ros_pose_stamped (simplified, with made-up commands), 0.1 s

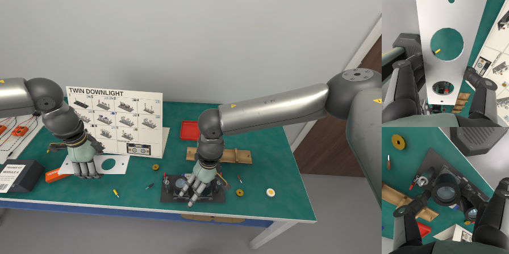R 432 -55 888, 0 -1 -100, -67 75 0, 59, tips 0 -39 145, 23 101 130, 0 37 147, -23 101 131. L 459 329 963, -1 0 -100, 100 0 -1, 48, tips 0 37 144, 23 -29 146, 0 -29 146, -23 -29 146. Base. Head 0 48. Camera 134 2 1529, 67 0 -75, 0 -100 0
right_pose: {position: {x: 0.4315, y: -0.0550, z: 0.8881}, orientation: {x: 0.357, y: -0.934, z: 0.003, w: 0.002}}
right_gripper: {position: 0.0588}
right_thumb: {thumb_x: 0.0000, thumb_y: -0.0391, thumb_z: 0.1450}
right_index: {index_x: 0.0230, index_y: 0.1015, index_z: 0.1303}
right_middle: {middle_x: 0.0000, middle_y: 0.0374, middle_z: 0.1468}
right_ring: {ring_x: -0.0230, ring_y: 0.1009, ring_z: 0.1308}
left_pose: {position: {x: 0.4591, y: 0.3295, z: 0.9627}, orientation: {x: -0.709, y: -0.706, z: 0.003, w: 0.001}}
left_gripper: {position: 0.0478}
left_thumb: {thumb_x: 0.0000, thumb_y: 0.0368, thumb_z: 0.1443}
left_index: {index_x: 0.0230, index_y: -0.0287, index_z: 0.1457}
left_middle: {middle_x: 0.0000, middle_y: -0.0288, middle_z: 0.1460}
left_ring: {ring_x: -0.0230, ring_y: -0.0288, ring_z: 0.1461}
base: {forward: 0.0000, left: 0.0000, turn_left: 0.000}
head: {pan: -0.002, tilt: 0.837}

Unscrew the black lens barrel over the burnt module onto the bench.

right_pose: {position: {x: 0.4305, y: -0.0547, z: 0.8878}, orientation: {x: 0.355, y: -0.935, z: 0.003, w: 0.002}}
right_gripper: {position: 0.0499}
right_thumb: {thumb_x: 0.0000, thumb_y: -0.0341, thumb_z: 0.1450}
right_index: {index_x: 0.0230, index_y: 0.1027, index_z: 0.1295}
right_middle: {middle_x: 0.0000, middle_y: 0.0324, middle_z: 0.1468}
right_ring: {ring_x: -0.0230, ring_y: 0.1026, ring_z: 0.1297}
left_pose: {position: {x: 0.4591, y: 0.3297, z: 0.9627}, orientation: {x: -0.709, y: -0.706, z: 0.002, w: 0.002}}
left_gripper: {position: 0.0329}
left_thumb: {thumb_x: 0.0000, thumb_y: 0.0269, thumb_z: 0.1430}
left_index: {index_x: 0.0230, index_y: -0.0243, index_z: 0.1451}
left_middle: {middle_x: 0.0000, middle_y: -0.0242, middle_z: 0.1455}
left_ring: {ring_x: -0.0230, ring_y: -0.0234, ring_z: 0.1453}
head: {pan: -0.003, tilt: 0.837}
